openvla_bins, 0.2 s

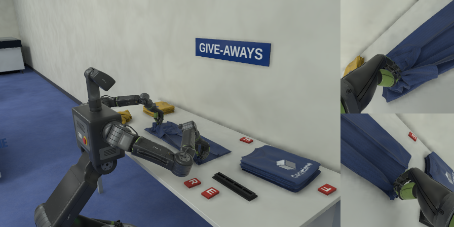R 167 250 1622, -7 96 27, 82 -10 57, 0, tips 18 50 120, 22 59 126, 5 53 124, -13 51 122, -28 53 109. L -85 72 2011, -1 95 30, -82 16 -55, 0, tips 14 -47 121, 22 -56 126, 3 -56 125, -13 -49 122, -28 -52 110. Base. Camera 828, -3 -94 -34

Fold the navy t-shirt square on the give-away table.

131 129 131 127 128 129 0 128 128 128 128 128 128 128 128 128 128 128 128 128 128 128 136 135 136 127 127 129 0 128 128 128 128 128 128 128 128 128 128 128 128 128 128 128 128 128 128
